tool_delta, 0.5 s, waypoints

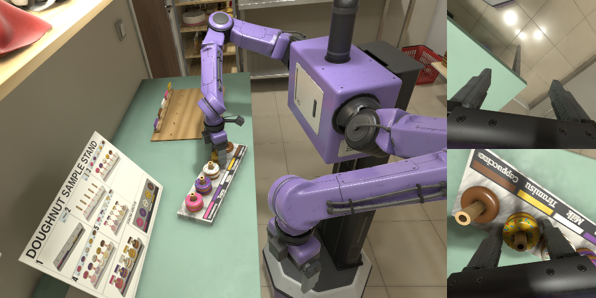R -88 723 810, 0 100 0, 37 0 -93, 66. L 82 609 321, 0 100 0, 51 0 -86, 94. Base. Camera 780, -6 65 76, 100 10 0

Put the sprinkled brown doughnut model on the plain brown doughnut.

R510462439499500500504 L500500500500500500500 B500500501
